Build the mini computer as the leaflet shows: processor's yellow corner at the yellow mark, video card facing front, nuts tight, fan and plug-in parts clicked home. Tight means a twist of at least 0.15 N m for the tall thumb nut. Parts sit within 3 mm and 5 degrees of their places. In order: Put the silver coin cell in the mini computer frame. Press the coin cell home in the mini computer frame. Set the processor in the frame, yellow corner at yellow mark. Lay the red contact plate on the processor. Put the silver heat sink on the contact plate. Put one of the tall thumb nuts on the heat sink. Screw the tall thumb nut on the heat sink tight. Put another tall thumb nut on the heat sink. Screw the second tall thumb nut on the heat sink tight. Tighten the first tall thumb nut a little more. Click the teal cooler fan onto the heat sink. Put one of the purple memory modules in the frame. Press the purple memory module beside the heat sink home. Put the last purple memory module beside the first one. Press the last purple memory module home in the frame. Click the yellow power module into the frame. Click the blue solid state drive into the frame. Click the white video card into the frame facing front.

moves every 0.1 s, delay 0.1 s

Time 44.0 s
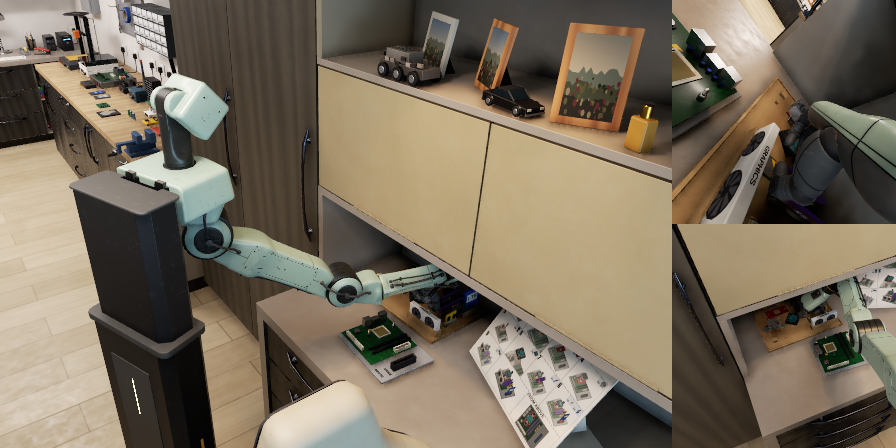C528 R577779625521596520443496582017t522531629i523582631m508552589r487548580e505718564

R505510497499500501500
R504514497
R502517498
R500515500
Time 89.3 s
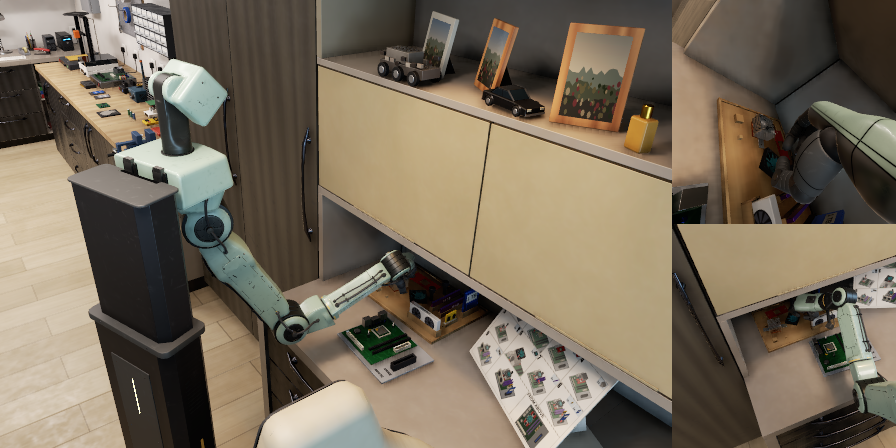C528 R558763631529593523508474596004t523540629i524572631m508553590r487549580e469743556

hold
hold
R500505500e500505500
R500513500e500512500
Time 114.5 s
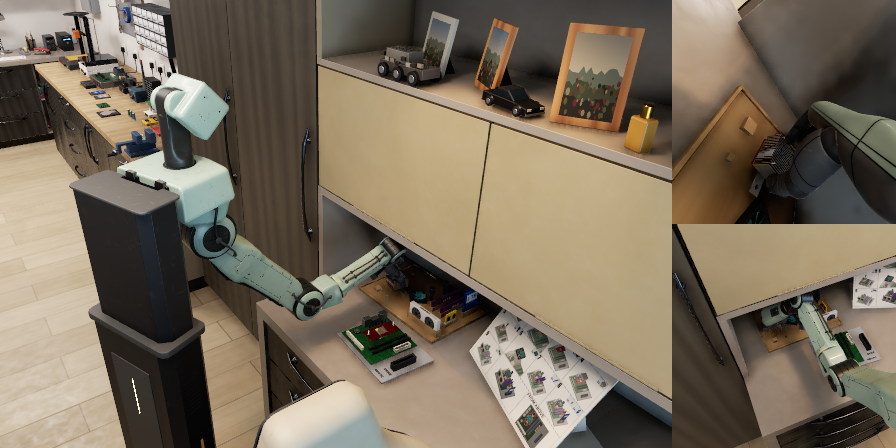C528 R556777664546587520459500591033t520518649i519589650m508552577r487550570e478738576

R499477486505506505500t501524496m500502499r500501498
R497475476508510505500
R494476467509513505500
R491479464509515504500
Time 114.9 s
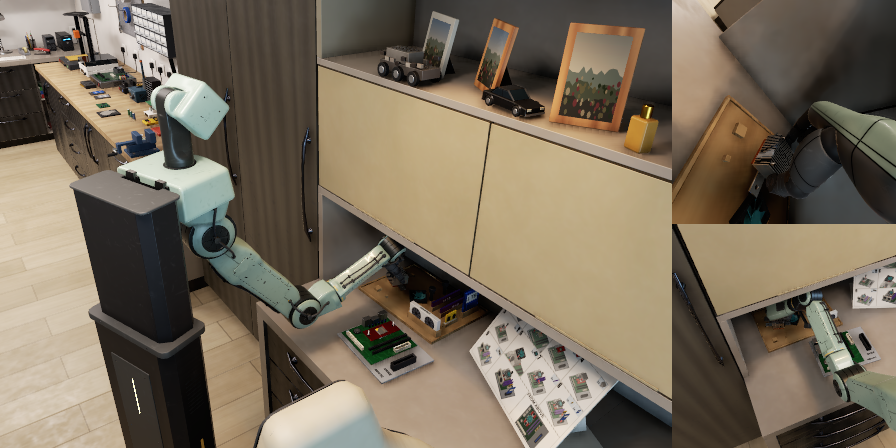C528 R555768656542587523471489595034t520518649i519589650m508554576r487551567e476742572

R491482463508516503500
R491487464506517503500
R491490465505517502500
R492492466503517502500
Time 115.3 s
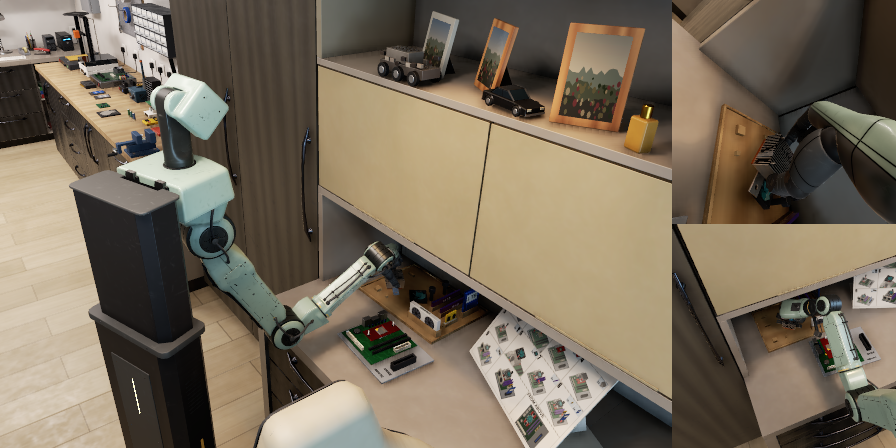C528 R551761640544587523495477597034t520518649i519589650m508554576r487551567e465751560

R491493467502518503500
R491495470501518503500
R492497472500518503500
R492498473499518503500
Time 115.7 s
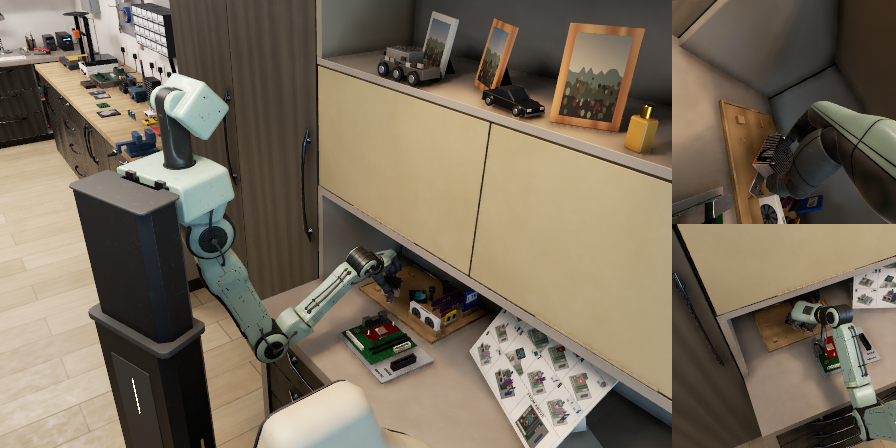C528 R547759626545588514522474594034t520518649i519589650m508554576r487551567e454757553

R492500475497518503500
R493501477496518503500
R493501478496518503500
R493502480495517502500
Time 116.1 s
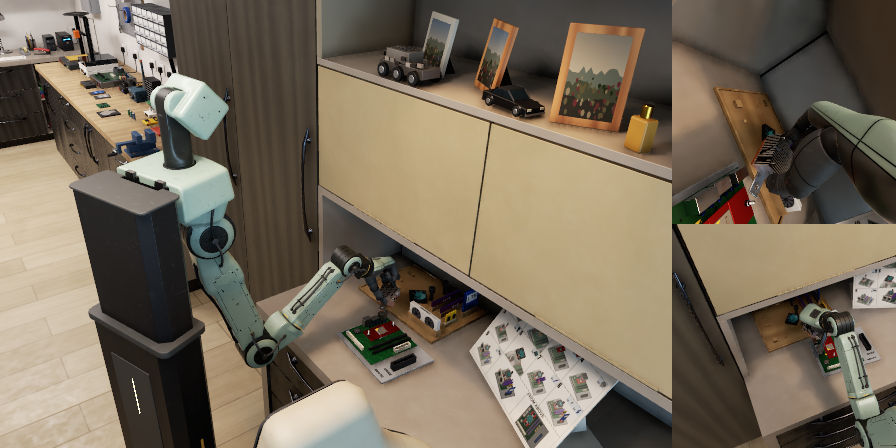C528 R543759613542591497551479584034t520518649i519589650m508554576r487551567e446759550

R493504482494517502500
R494504483493517502500
R495505484492517503500
R495507486491516503500
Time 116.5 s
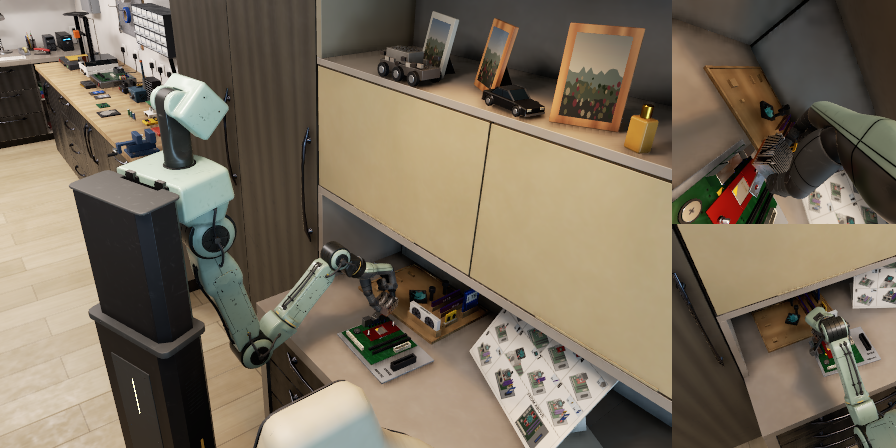C528 R540761605537591481569487572034t520518649i519589650m508554576r487551567e443760551

R495508487491515502500
R496509489491514501500
R496510492492513501500
R497511495494509501500
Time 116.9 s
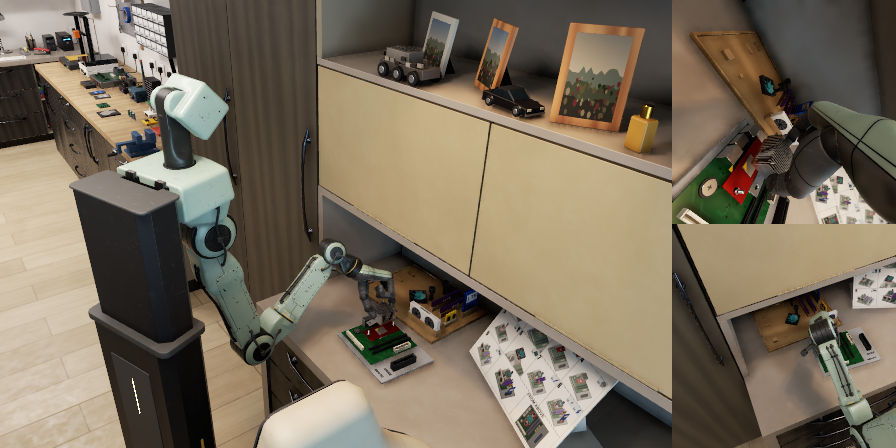C528 R538764599528588462583497555034t520518649i519589650m508554576r487551567e444759553

R499511497496504500500
R499507499
hold
R500499500500500500500
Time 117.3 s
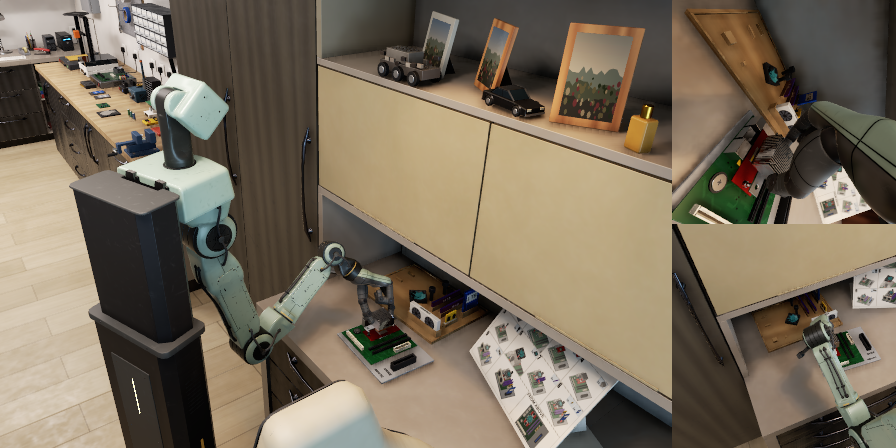C528 R537768598525586457587500550034t520518649i519589650m508554576r487551567e443759554

hold
Rt500524496r500501500
hold
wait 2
R501505501501498501500
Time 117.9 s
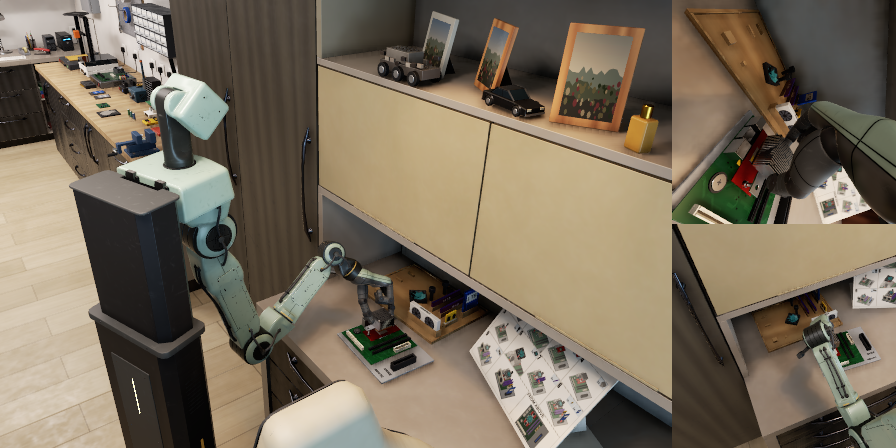C528 R537768597525586457587500550034t519518649i519589650m508554576r487552567e443759554

R501511501501497501500
R501511500
R500509500500499500500
hold
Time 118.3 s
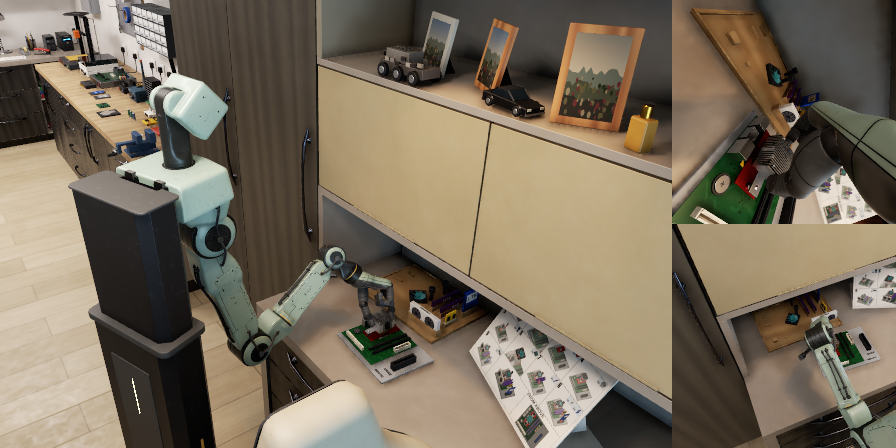C528 R538772598527587458585499552035t519517649i519588650m508554576r487552567e442760552

hold
hold
R500503500
R500501500
hold
